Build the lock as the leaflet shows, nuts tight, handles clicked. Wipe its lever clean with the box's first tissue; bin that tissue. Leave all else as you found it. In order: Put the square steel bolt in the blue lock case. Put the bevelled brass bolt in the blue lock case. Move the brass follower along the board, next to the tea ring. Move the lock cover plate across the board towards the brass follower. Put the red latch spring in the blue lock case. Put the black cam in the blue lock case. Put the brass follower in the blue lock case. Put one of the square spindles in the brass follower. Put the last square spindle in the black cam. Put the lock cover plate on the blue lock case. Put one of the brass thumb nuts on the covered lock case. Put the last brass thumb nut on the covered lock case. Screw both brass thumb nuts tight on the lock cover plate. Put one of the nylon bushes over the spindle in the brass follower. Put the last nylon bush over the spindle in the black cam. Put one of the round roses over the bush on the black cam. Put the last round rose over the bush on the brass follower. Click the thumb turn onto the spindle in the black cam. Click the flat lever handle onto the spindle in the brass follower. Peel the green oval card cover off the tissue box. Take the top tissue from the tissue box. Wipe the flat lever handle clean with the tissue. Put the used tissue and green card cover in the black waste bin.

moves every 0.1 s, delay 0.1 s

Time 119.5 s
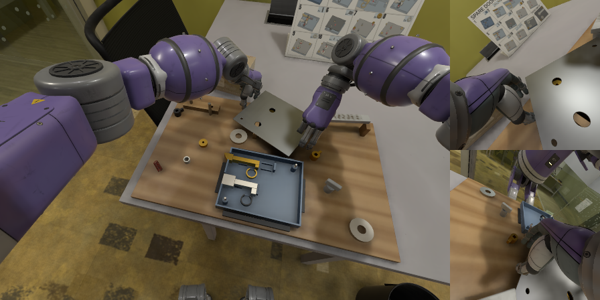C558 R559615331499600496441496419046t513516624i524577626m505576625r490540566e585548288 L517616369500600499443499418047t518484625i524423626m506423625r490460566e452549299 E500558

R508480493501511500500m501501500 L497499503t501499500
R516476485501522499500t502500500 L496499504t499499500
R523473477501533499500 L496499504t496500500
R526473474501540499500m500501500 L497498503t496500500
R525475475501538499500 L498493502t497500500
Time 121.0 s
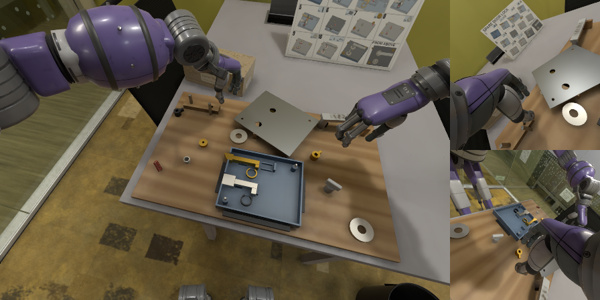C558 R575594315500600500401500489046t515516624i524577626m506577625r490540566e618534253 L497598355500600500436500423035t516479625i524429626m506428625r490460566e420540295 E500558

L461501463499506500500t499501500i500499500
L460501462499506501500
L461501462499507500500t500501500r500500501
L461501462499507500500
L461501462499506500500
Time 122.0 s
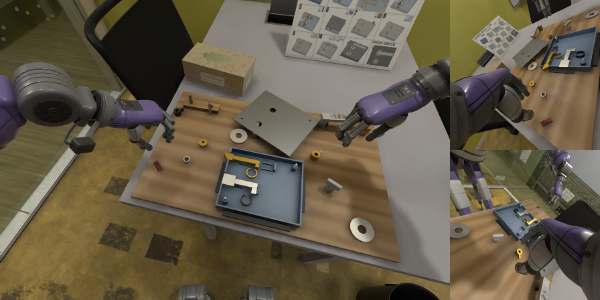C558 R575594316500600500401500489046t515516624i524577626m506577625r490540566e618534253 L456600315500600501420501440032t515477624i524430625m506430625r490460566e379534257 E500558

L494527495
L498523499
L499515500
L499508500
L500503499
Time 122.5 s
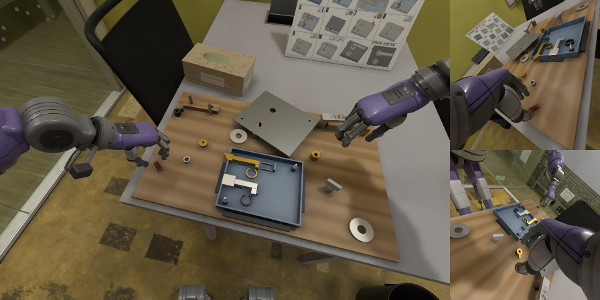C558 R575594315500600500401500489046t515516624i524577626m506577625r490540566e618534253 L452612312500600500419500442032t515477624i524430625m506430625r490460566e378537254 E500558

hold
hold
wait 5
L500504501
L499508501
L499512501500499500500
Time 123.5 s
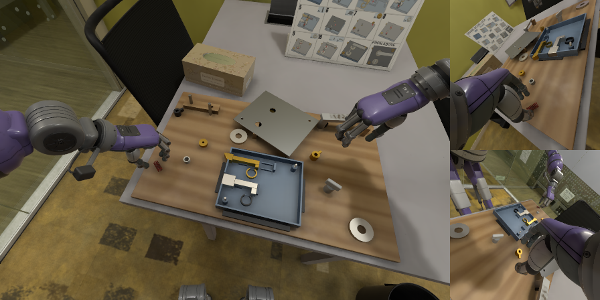C558 R575594316500600500401500489046t515516624i524577626m506577625r490540566e618534253 L452613312500600500419500442032t515477624i524430625m506430625r490460566e378537254 E500558

L499515501t500498500i500503500m500503500
L500514500t500496500i500505500m500505500
L500509500t500496500i500505500m500505500
L500505500t500496500i500505500m500505500
Lt500496500i500505500m500505500
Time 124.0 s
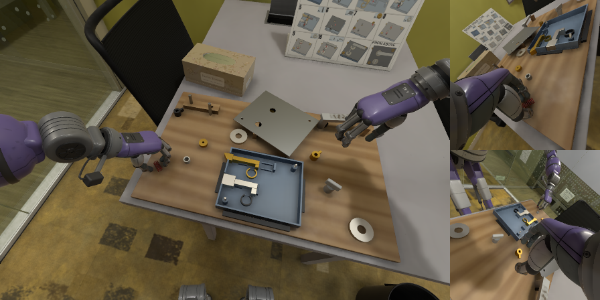C558 R575594316500600500401500489046t515516624i524577626m506577625r490540566e618534253 L452620312500600500419500441024t515473624i524435625m506435625r490460566e379540256 E500558

Li500506500m500505500
Lt500495500i500506500m500505500
Lt500494500i500506500m500505500
Lt500495500i500507499m500505500
Lt500495500i499508499m500505500
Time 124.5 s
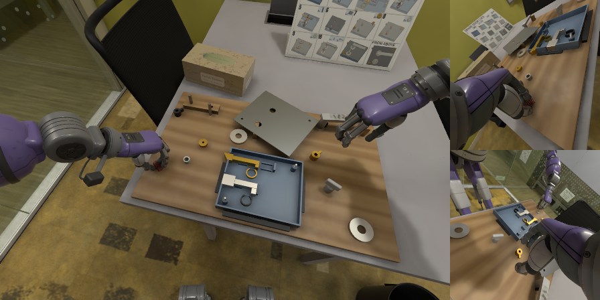C558 R575594316500600500401500489046t515516624i524577626m506577625r490540566e618534253 L452620312500600500419501441012t515469625i524441626m506442626r490460566e379540256 E500558

R500500500 Lt500498499i499503499m500501499
Lt501493498i499504498m500503498r500500499
Lt501489496i498506497m500504497r500500497
Lt501487496m500506497
L500500500r500500497
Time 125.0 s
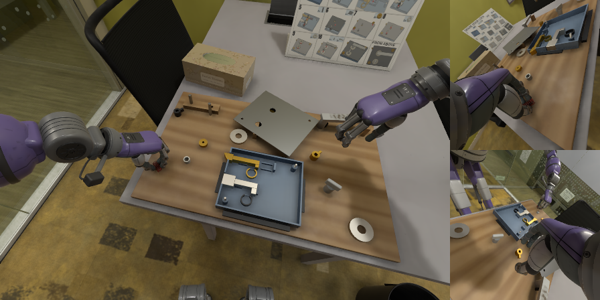C558 R575594316500600500401500489046t515516624i524577626m506577625r490540566e618534253 L452620312500600500419500441009t515468624i524443625m506444625r490460564e379540256 E500558

Li499506498r500500497
Lr500500497
hold
Lr500500497
hold
hold
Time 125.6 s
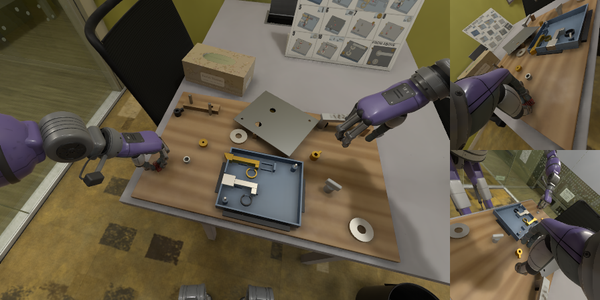C558 R575594316500600500401500489046t515516624i524577626m506577625r490540566e618534253 L452620312500600500419500441009t515468624i524443625m507444625r490460560e379540256 E500558

L500493500t502488497r500499498
L501486500
L506481500500506500500
L513479499500514501500r500499499
L526485499500525500500
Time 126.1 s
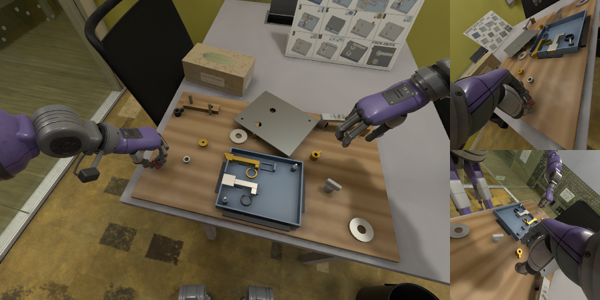C558 R575594316500600500401500489046t515516624i524577626m506577625r490540566e618534253 L453614312500600500417500444009t515467624i524443626m507444625r490459557e379538256 E500558

L536495500499534500500e520502536
L544500500499542500500e530506546
L548500499500546500500e539511549
L549500499500547500500e548512549
L549500499500548500500
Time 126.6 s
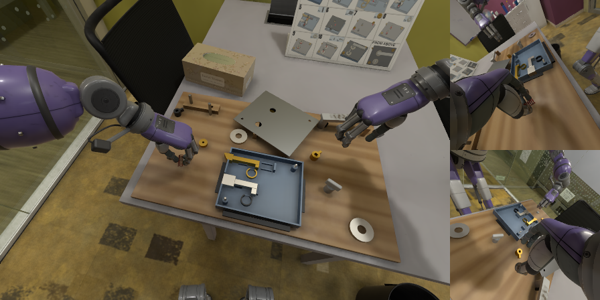C558 R575594315500600500401500489046t515516624i524577626m506577625r490540566e618534253 L473611311499600500400499507009t515467624i524443626m507444625r490458556e392540275 E500558

L549500499500548500500
L550500498500547500500
L549500498500547500500e578503531
L550500498500548500500e585499523
L550500499501548500500e589498512
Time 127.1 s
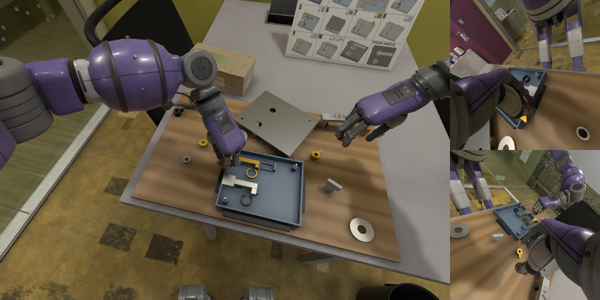C558 R575594315500600500401500489046t515516624i524577626m506577625r490540566e618534253 L499611311500600499444500583009t515467624i524443626m507444625r490458556e428545297 E500558

L548500499501546500500e590502500
L541500499500539500500e580503490
L534502499500532500500
L522507499501521500500
L510511500501510500500
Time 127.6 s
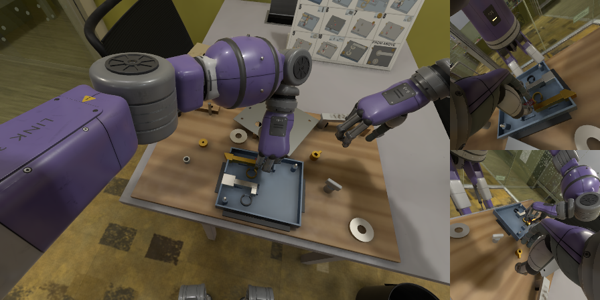C558 R575594315500600500401500489046t515516624i524577626m506577625r490540566e618534253 L523611310500600499520501598009t515467624i524443626m507444625r490458556e474546296 E500558

L503508501501504500500
hold
hold
hold
hold
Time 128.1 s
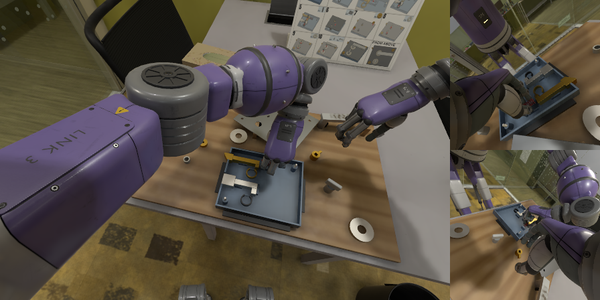C558 R575594315500600500401500489046t515516624i524577626m506577625r490540566e618534253 L526614310500600500529500596009t515467624i524443626m507444625r490458556e480547293 E500558

Lt502487496i499505499r500499500
hold
hold
hold
L499501501500499500500
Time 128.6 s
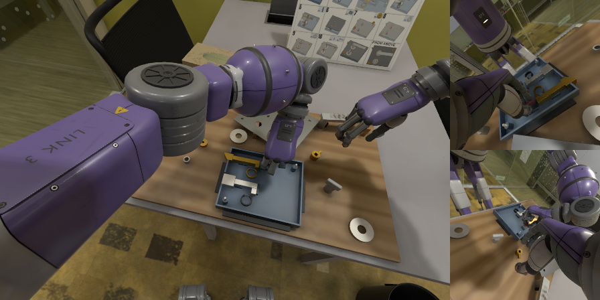C558 R575594315500600500401500489046t515516624i524577626m506577625r490540566e618534253 L526614310500600500529500596009t515467624i524443626m507444625r490457556e480547293 E500558

L499502501
L499505501500499500500
L500506500
L500506500
L500504500
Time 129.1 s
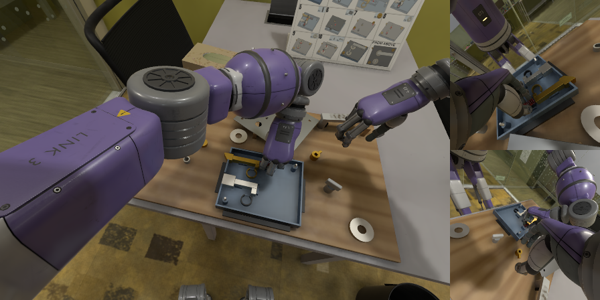C558 R575594315500600500401500489046t515516624i524577626m506577625r490540566e618534253 L526616310500600500527500596009t515467624i524443626m507444625r490457556e480548293 E500558

L500502500
hold
hold
L500501500
L500502500t501491497i499504498m499504498
Lt500497499i500501499m500501499
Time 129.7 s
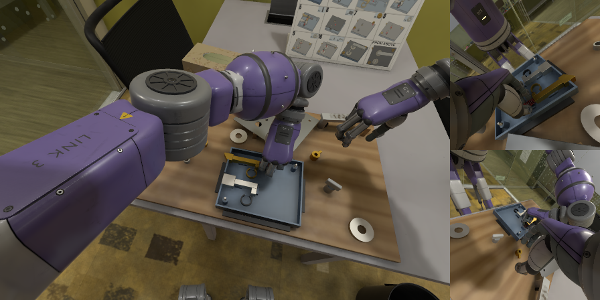C558 R575594315500600500401500489046t515516624i524577626m506577625r490540566e618534253 L526617310500600500527500596009t515467624i524443626m507444625r490457556e481549292 E500558

Lt500501500i500499500m500499500
Lt500501500i500499500m500498500
Lt500501500i500498501m500497501
Lt500502500i500497500m500497501
L500501500t500503500i500496500m501495501
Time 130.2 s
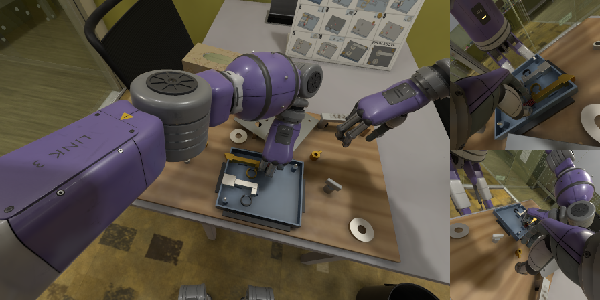C558 R575594315500600500401500489046t515516624i524577626m506577625r490540566e618534253 L526617310500600500527500596013t515470625i524441626m506443624r490457556e481549292 E500558

Lm501494501
Lm501494501
Lt500503500m500499500
hold
L500497501t500503500
L500494501t500499500i499502499m499501500r500503510
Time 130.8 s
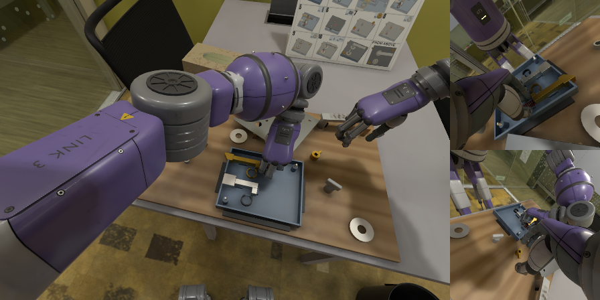C558 R575594315500600500401500489046t515516624i524577626m506577625r490540566e618534253 L526617310500600500527500596019t515471624i524437626m507437625r490457556e481549292 E500558

L500493500t500497500i499503499
L500494499t500492499i499506499m499503499r500501505
L500496500t501490497i499506498m500504498r500500497
Lt500498500i500503500m500504500r500500501
Lt499501502i501502501
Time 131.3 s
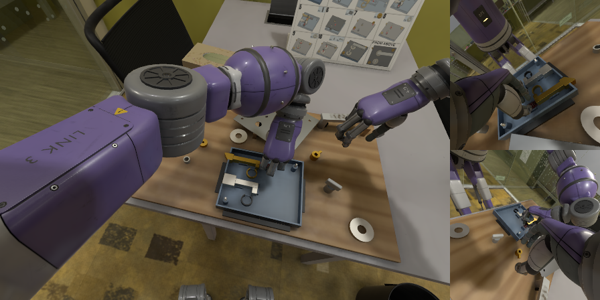C558 R575594315500600500401500489046t515516624i524577626m506577625r490540566e618534253 L526614311500600500527500596008t516464623i523443625m506440624r490459563e480547293 E500558

Lt499502502m500502501
Lt500498501i500505500m500504501
Lt500495500i500505500
Lt500495500m500505500
Lt500495500m500504500
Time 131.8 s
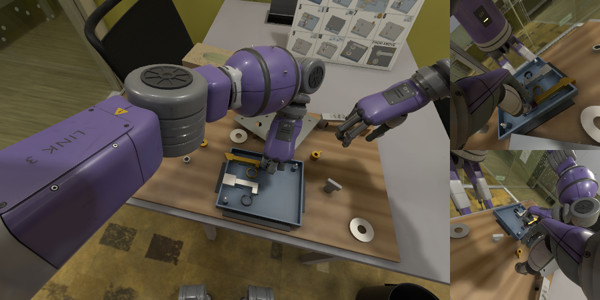C558 R575594315500600500401500489046t515516624i524577626m506577625r490540566e618534253 L526614311500600500527500596002t515463625i524447626m506445626r490460566e480547293 E500558

L500503500t500499499i500502499m500501499
L500506500t500494498i499503499m500503499r500500499
L500506500t501490497i498505498m500505498r500500497
L500505500t501490497i498506498m500505498
Lt501493498i499505499m500504498r500500497
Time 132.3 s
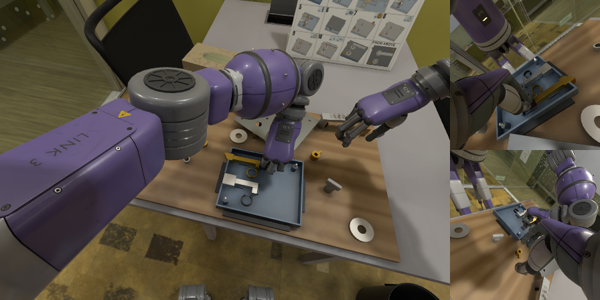C558 R575594316500600500401500489046t515516624i524577626m506577625r490540566e618534253 L526616310500600500527500596000t515459624i523450625m506448625r490460565e481548293 E500558

Lr500500497
L499501500
L499497500r500499498
L499491501
L496487500500497500500i499502499
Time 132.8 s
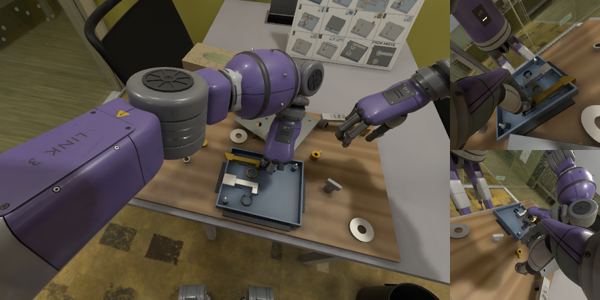C558 R575594315500600500401500489046t515516624i524577626m506577625r490540566e618534253 L526615310500600500527500596000t515459624i523452625m507450625r490459560e480548293 E500558

L483487497500488500500t501491497m499503499r500499499
R499500500500501500500t500503500i500497500m500497500 L468488495500478500500i500499500e436497518
R494500502500502500500t500505500i499497500 L455488494500470500500t501497498i501495501m500499499r500500501e418497514
R487501505500503500500t501518497i499491498m500492498r500500498 L450490492499466500500t501507500i501488501m500490500r500502504e412499504
R475502510500505500500t500503500i500497500m500498500r500500501 L448491491499464499500t501514500i501484501m500485500r500501506e412500493
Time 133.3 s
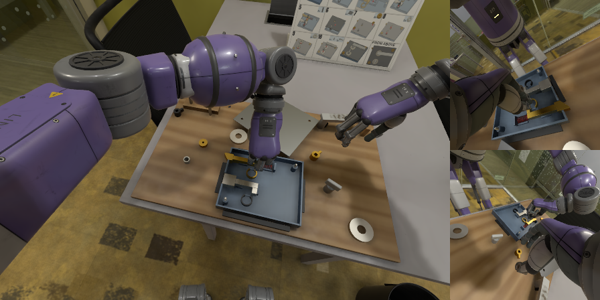C558 R574594316500600500400500490041t515519624i524575626m506575625r490540566e618534253 L513609309499600501498499600000t514459624i523451625m506449625r490458559e454546300 E500558

R465503514500508500500t500496500i500502500m500501500r500500501 L447490491499464499500t500514501i500485499m500486501r500501505e414498482
R456503517500510500500m500503501 L446490491499464500500e418495473
R452504518500510500500 L447491491499464500500e426493466
R451504519501511500500 L448491491499464500500e430490458
R450504519501512500500t500499501 L448491491499465500500e437488451
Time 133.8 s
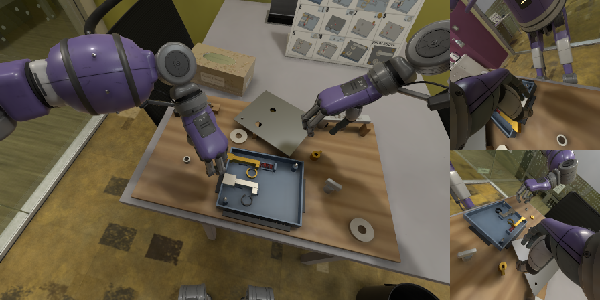C558 R554596324500600499400500505039t515520624i523574625m506574625r490540566e613537263 L484603304500600501435499576025t515473624i524433625m506433625r490460566e409544289 E500558

R451503519500511501500 L448491491500465500500e444487445
R451504519500511501500 L448491492500464500500e450484440
R451505519501512500500 L448492491499465500500e459484437
R450503520501512500500 L448491492500465500500e467482435
R450503519501511500500 L452492493500468500500e476480440
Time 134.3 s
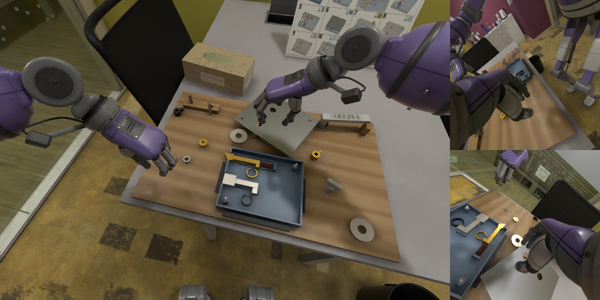C558 R527598334500600500404500527040t515519625i523574625m506574625r490540566e601540278 L456598299500600500402500518026t515474624i524433625m506433625r490460566e380536258 E500558

R451505518500511500500 L459494493500473500500
R451504520500512500500 L471495495500480500500
R451505520501512500500 L482497497500488500500
R451504520501511500500e458500521 L491499500500495500500
R452504519501511500500
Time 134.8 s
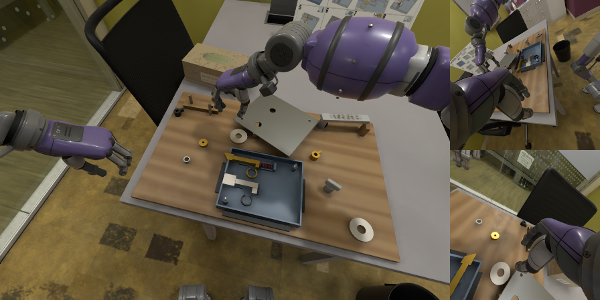C558 R499600345500600500412500547040t515519625i523574625m506574625r490540566e581542293 L437595296500600500404500473026t515474624i524433625m506433625r490460566e372528234 E500558

R452504520501512500500 L500500500
R450504520500512500500
R452504519500511500500
R455505518501511500500e445501504
R464511515501509500500e453502500
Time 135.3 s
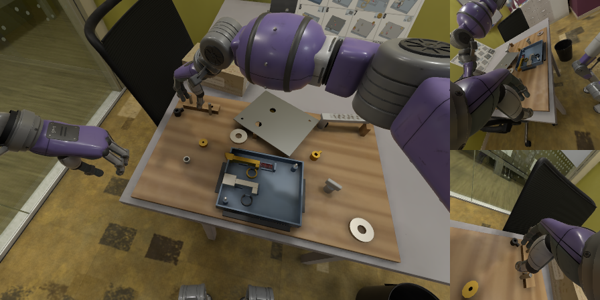C558 R471602355500600499424500564040t515519625i523574625m506574625r490540566e552543300 L436595296500600500404500472026t515474624i524433625m506433625r490460566e372528233 E500558

R476516511501506500500
R488518506
R497515502
R501509501
R501503501500501500500
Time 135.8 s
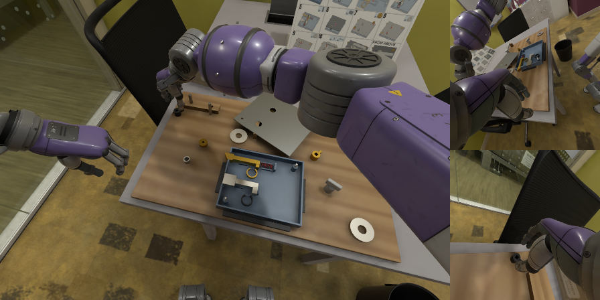C558 R459609360500600500430500571040t515519625i523574625m506574625r490540566e535546299 L436595295500600500404500472026t515474624i524433625m506433625r490460566e372528233 E500558

hold
hold
hold
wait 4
R500504500
R500508500500499500500
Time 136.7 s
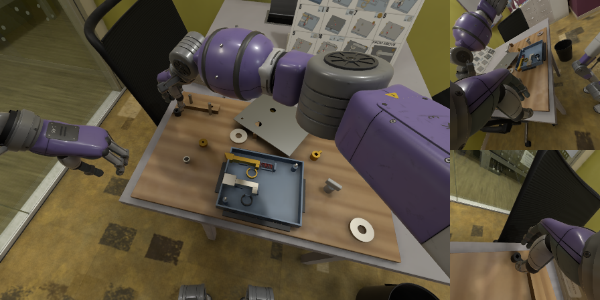C558 R459610360500600500431500572040t515519625i523574625m506574625r490540566e535546299 L436595295500600500404500472026t515474624i524433625m506433625r490460566e372528233 E500558

R500513499
R500515500500499500500t500504500i500498500m500497500
R499514500t500506500i500496500m500495500
R499510500i500496500m500495500
Rt500505500i500496500m500495500
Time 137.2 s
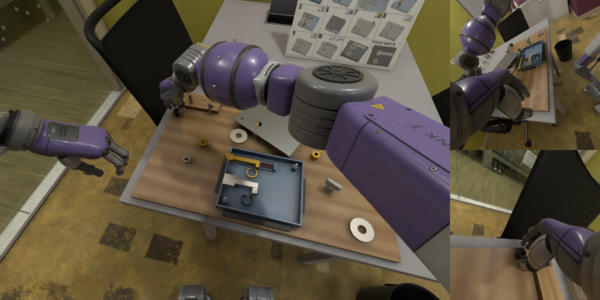C558 R459617360500600500429500571033t515523625i523572625m506570625r490540566e533550297 L436595295500600500404500472026t515474624i524433625m506433625r490460566e372528233 E500558

Rt500505500i500496500m500495500
Rt500505500i500496500m500495500
Rt500505500i500496500m500495500
Rt500505500i500496500m500495500
Rt500505500i500496500m500495500
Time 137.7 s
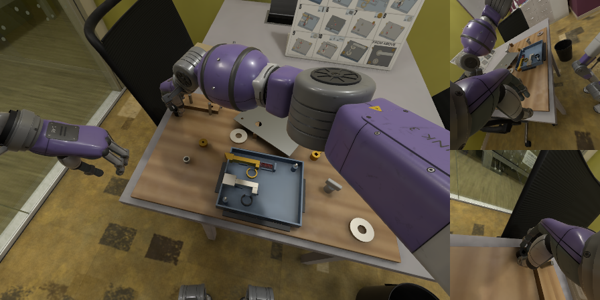C558 R459618360500600500430500571019t516530625i523565625m506563625r490540566e532551297 L436595295500600500404500472026t515474624i524433625m506433625r490460566e372528233 E500558

Rt499500499i500496500m500500499
Rt500503499i500499500m500498499
Rt500511497i500497499m500495498r500500499
Rt502518495i499495498m499492497r500500497
Rt501516495
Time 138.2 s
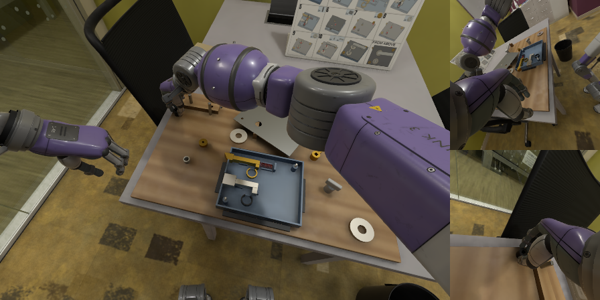C558 R459617360500600500430500571016t515532625i524563625m507562625r490540566e532551297 L436595295500600500404500472026t515474624i524433625m506433625r490460566e372528233 E500558

R500494500i499494498r500500497
R501487499500499500500i499493498m500492497r500500497
R503477496500498500500t501513496r500500497
R507471491500497500500r500500497
R517478477500493500500e539485507
